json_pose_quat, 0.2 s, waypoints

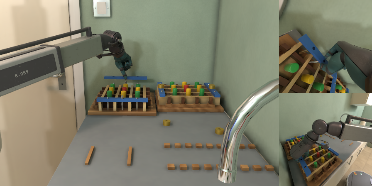R 655 503 1034, 32 -11 -94, 27 96 -2, 2, tips 16 32 122, 16 65 123, 7 33 70, -8 29 64, -17 31 56. Base. Camera 367 -769 1338, 26 92 -29, 96 -27 1
{"arm": {"position": [0.655, 0.503, 1.034], "rotation": [0.171, 0.132, 0.976, -0.034], "gripper": 0.002, "thumb": [0.016, 0.032, 0.122], "index": [0.016, 0.065, 0.123], "middle": [0.007, 0.033, 0.070], "ring": [-0.008, 0.029, 0.064], "little": [-0.017, 0.031, 0.056]}, "base": [0.000, 0.000, 0.000]}

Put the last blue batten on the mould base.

{"arm": {"position": [0.655, 0.502, 1.029], "rotation": [0.170, 0.131, 0.976, -0.036], "gripper": 0.000, "thumb": [0.017, 0.047, 0.117], "index": [0.017, 0.052, 0.120], "middle": [0.007, 0.033, 0.069], "ring": [-0.008, 0.029, 0.063], "little": [-0.016, 0.031, 0.057]}}
